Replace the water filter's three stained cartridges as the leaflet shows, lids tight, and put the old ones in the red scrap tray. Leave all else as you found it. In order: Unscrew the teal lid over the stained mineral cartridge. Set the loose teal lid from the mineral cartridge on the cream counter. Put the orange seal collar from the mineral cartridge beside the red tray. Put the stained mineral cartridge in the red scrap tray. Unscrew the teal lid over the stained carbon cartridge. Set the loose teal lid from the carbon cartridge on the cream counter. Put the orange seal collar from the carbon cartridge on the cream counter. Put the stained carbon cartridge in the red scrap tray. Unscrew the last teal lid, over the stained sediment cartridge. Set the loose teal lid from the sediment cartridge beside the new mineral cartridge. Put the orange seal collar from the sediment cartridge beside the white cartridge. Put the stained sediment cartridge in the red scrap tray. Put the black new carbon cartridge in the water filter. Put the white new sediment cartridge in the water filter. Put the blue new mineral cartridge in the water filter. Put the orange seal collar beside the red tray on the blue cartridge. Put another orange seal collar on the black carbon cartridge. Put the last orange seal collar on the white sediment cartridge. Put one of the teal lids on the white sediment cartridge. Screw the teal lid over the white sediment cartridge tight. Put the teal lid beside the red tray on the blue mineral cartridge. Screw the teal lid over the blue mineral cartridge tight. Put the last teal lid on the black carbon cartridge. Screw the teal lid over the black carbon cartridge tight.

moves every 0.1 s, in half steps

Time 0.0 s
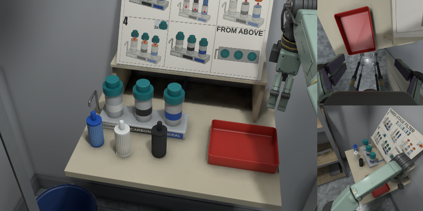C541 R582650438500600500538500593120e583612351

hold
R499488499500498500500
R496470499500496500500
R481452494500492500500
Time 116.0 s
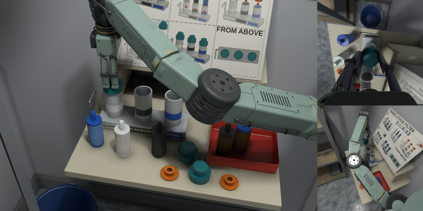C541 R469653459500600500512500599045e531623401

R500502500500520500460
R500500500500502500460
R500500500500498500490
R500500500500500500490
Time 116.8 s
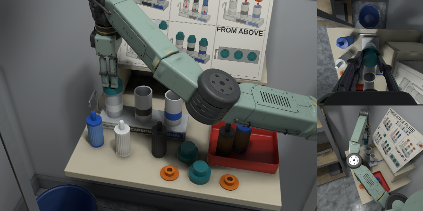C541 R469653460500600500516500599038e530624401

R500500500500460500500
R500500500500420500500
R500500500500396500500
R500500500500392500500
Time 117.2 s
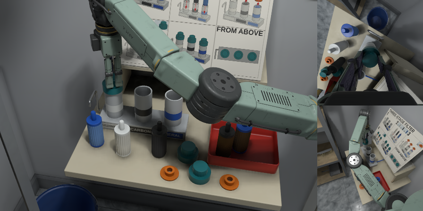C541 R469653460500600500460500591038e531623401

R499500499500388500500
R499500499500388500500
R500500500500390500500
R500500500500388500500
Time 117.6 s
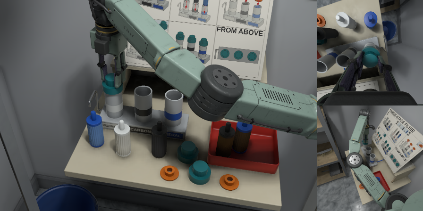C541 R469653460500600500406500534038e531621401

R500500500500390500500
R500500500500388500500
R500500500500390500500
R500500500500388500500
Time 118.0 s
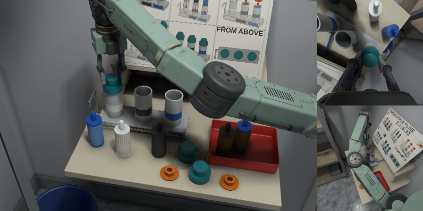C541 R469653460500600500411500454038e532619401

R500500500500388500500e501498499
R500500500500388500500
R500500500500386500500
R500500500500388500500
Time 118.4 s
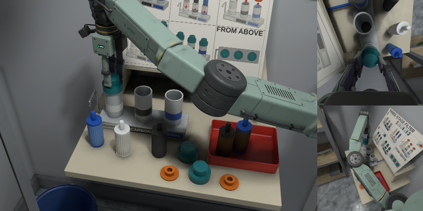C541 R469653460500600500463500407038e533618401

R500500500500388500500
R500500500500388500500
R500500500500388500500
R500500500500390500500
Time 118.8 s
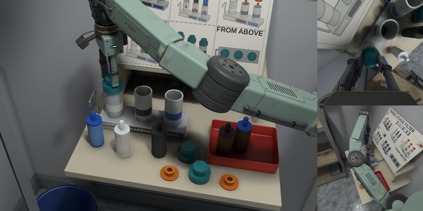C541 R469653460500600500551500414038e534615401

R500500500500386500500
R500498500500390500500
R500498500500390500500
R500496500500390500500
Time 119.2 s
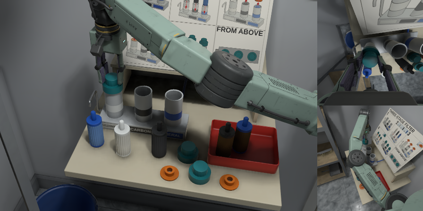C541 R469652460500600500597500478038e535612402

R500496500500394500500
R500496500500404500500
R500498500500440500500
hold
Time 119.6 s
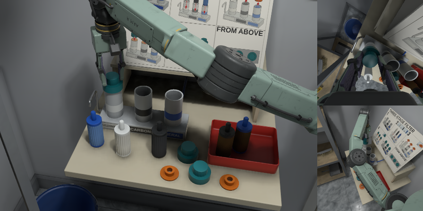C541 R469652460500600500595500532038e536609402

hold
R500500500500500500500
hold
R500498500500500500507
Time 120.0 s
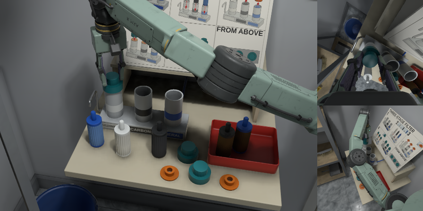C541 R469652460500600500595500533038e536609402

R500492500
R500484500
R500474500500502500500
R500466497500504500500
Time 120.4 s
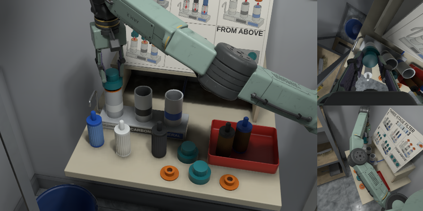C541 R469648460500600500595500532038e537608404

R498458485500510500500
R492456469499514501500
R485468441500518500500
R479482415500520500500
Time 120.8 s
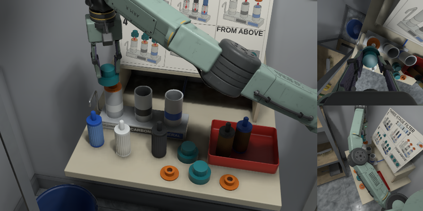C541 R467640450500600500598500521038e538606403

R475494398500520500500
R475498395499522499500
R478504401499524499500
R479516412500526500500
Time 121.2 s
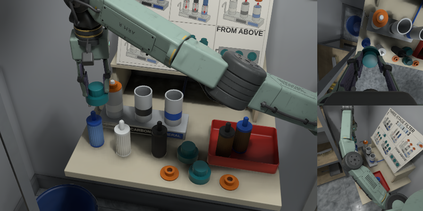C541 R462640431500600500600500507038e539607394

R483548434499526501500
R489580455499524501500
R494600473500522500500
R497606482500522500500
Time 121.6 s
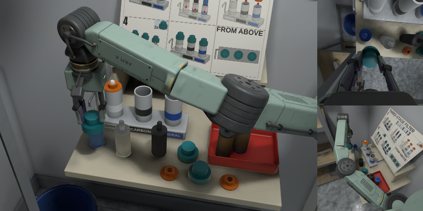C541 R460657420500600500599500487038e540614384

R498606490500522500500
R500606494500520500500
R500586500500516500500
R500564500500514500500
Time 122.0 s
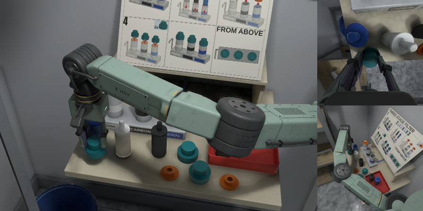C541 R459677419500600500596500473038e539622377

R500532500
R501512499
hold
hold
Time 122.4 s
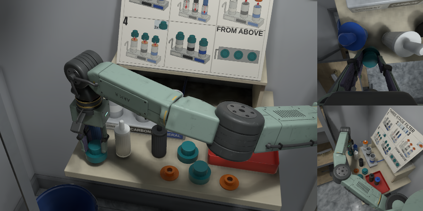C541 R460680419500600500596500471038e539624376

hold
R499512499
R500524500
R500526500
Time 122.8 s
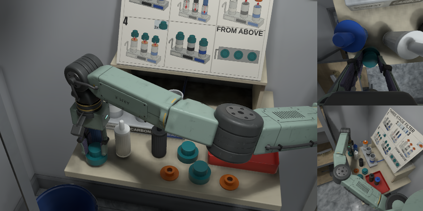C541 R460683419500600500596500471038e538625376

R500518500
R500510500
R500508500500500500516
hold
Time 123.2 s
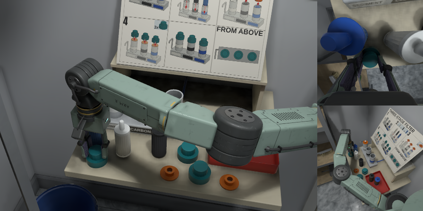C541 R459686419500600500596500471042e538627375

hold
hold
hold
hold
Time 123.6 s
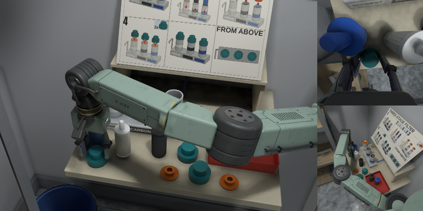C541 R459686419500600500596500471054e538627375

hold
hold
R500480500
R500456500500500500486
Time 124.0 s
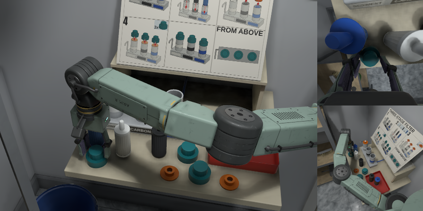C541 R459683419500600500596500471054e538626375

R500426503
R502408507500502500500
R502396513500510500500
R506400521500520500500
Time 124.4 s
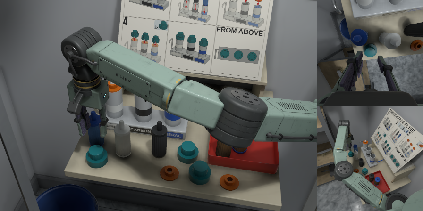C541 R460666420500600500595500468040e539618379

R506416527500546500500
R506432532500574500500
R508448536500590500500
R510458543500596500500
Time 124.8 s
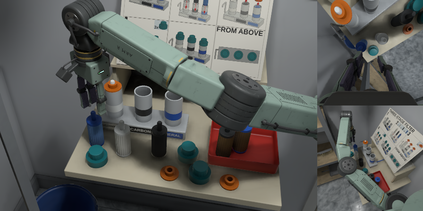C541 R462650428500600500564500423040e539614386

R511468547500596500500
R513474552500596500500
R513484554500596500500
R515492559500598500500
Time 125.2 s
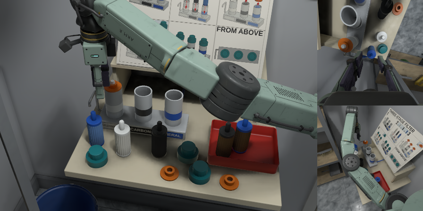C541 R464645439500600500498500400040e537613392

R512500559500596500500
R512502559500596500500
R514506560500598500500
R515508556500592500500
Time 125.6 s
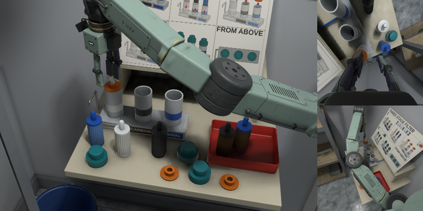C541 R467646452500600500434500425040e535615398

R513510552500588500500
R510510543500574500500
R506508529500546500500
R502502510500516500500
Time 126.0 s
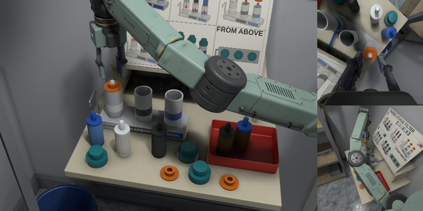C541 R469648459500600500408500461040e533616403

hold
hold
hold
R500510500
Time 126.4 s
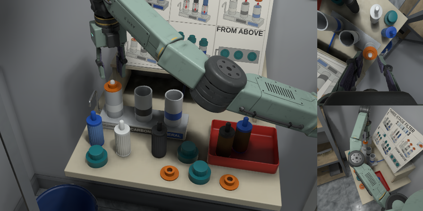C541 R469647459500600500408500461040e533616403

R500520500
R500528500
R500526500
R500526500
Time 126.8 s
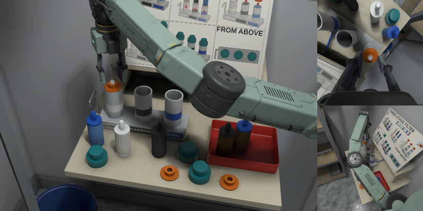C541 R469652459500600500408500461040e532619401

R499522499
R500516500
R500510500
hold
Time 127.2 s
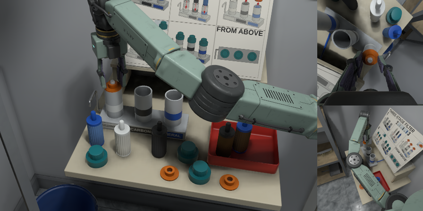C541 R469656459500600500408500461040e532620400

hold
R500500500500500500482
hold
hold
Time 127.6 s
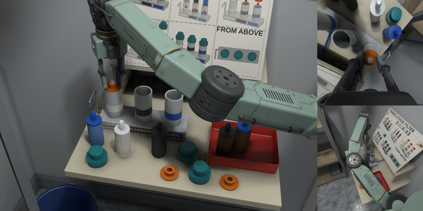C541 R469656459500600500408500461033e532620400

hold
hold
hold
R500500500500500500496
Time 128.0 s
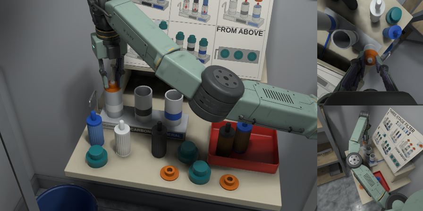C541 R469656459500600500408500461026e532620400

hold
hold
hold
hold
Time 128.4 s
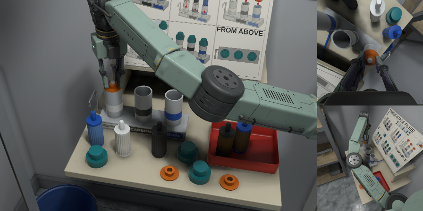C541 R469656459500600500408500461026e532620400

R500492500
R500484500500502500500
R501472501500506500500
R501466499500514500500
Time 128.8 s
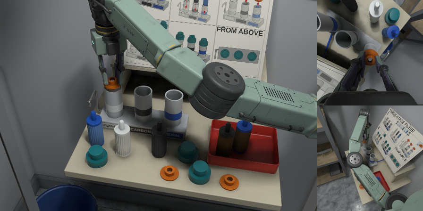C541 R469652459500600500407500463026e532619401

R506456487500528500500
R511454470500540500500
R523462440500550500500
R535476419500558500500
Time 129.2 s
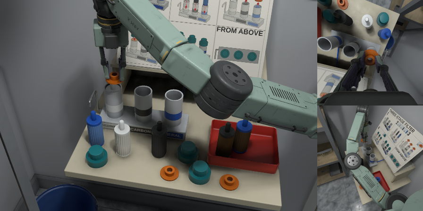C541 R473644451499600500400499494025e534615397

R539492401500566500500
R541506400500568497500
R541522403500570497500
R541536403500572497500e548516404
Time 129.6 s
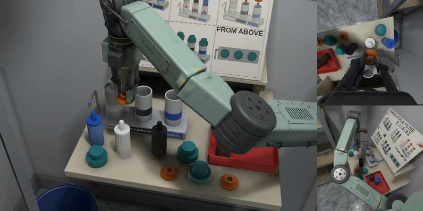C541 R481646430499600500410499543026e542618375

R536556411500572497500e546524412
R531572423499572499500e545530422
R523588443499570499500e539534435
R518598455499568499500e532540446
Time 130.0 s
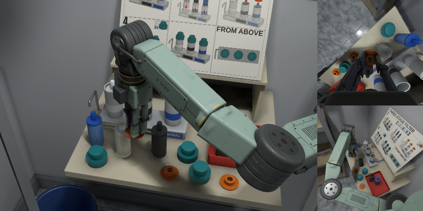C541 R487662415499600500443500582025e551624358

R512604471501562499500e526532459
R507606483501558499500e517536469
R504584493500548500500
R501562499500538500500
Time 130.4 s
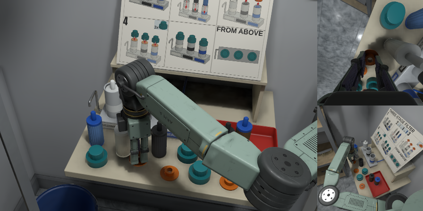C541 R489682412500600500479500598025e555632351

R500534500500524500500
hold
hold
hold
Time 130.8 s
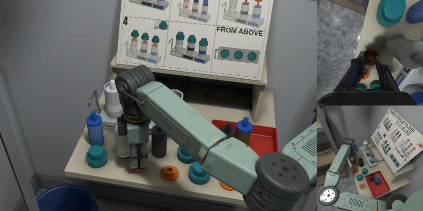C541 R489684412500600500486500599025e554635351

hold
R500512500
R500524500
R500526500
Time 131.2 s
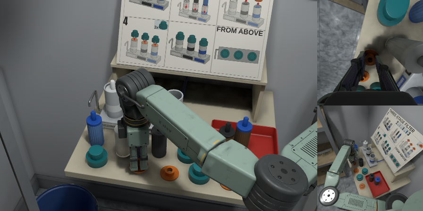C541 R489688412500600500486500599025e554636351

R500518500
R501512499
R499508499500500500515
hold
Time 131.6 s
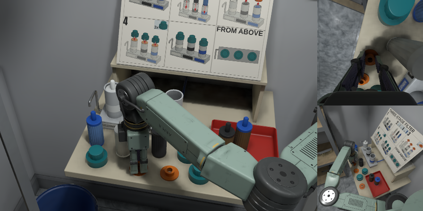C541 R488690412500600500486500599027e554637350

R500500500
hold
hold
hold
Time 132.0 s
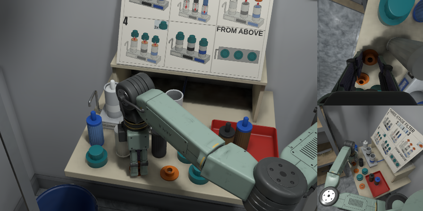C541 R489690412500600500486500599041e554637350

hold
hold
R500480500
R500458503500500500488
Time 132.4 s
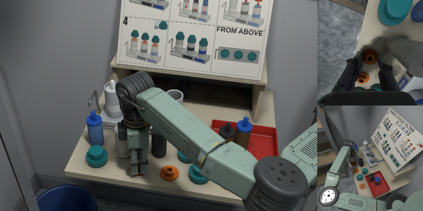C541 R489687412500600500486500599041e554637350

R501428508500502500500
R503412518500504500500
R502408534500506500500
R500412548500506500500
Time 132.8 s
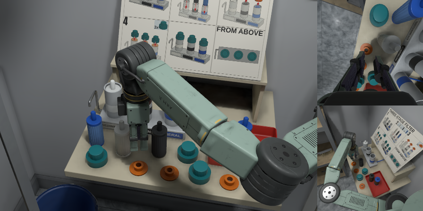C541 R489671416500600500489500599029e553628354

R496420565500506500500
R491430577500506500500
R483446586500508500500
R474456587500508500500
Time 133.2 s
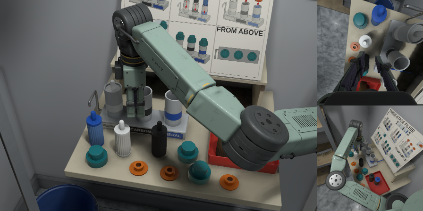C541 R486655434500600500494500600029e546620367

R464464589500506500500
R457470588499506501500
R447476584499506501500
R441480579501506501500
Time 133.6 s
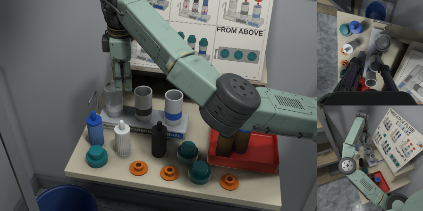C541 R476649452501600500499500600029e537617388

R446488561501504501500
R457492539500504503500
R474496520
hold
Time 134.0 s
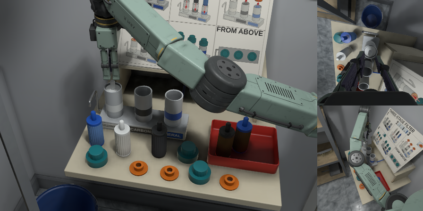C541 R469647459501600500501500600029e533617403

hold
hold
hold
R499504499
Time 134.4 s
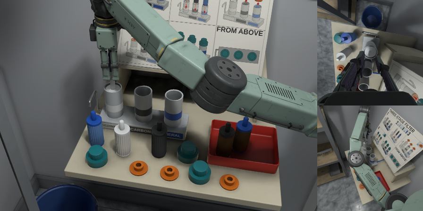C541 R469647459500600500501500600029e533617403

R499508499
R500526500
R499542501
R499542501
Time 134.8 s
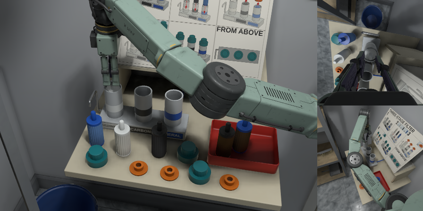C541 R469654459500600500501500600029e532619401

R500530500
R500516500
R500510500
R500506500
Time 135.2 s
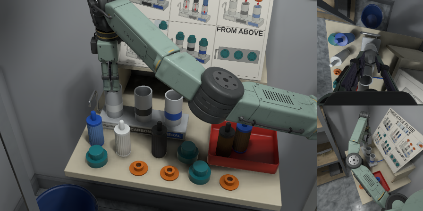C541 R469657459500600500501500600029e532621399

hold
hold
R500500500500500500481
hold
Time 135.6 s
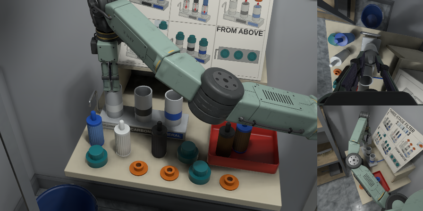C541 R469657459500600500501500600025e532621399

hold
hold
hold
hold
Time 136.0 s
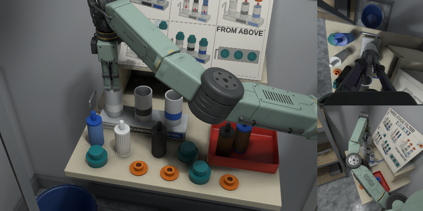C541 R469657459500600500501500600012e532621399

hold
R500500500500500500497
R500500500500500500497
R500500500500500500497
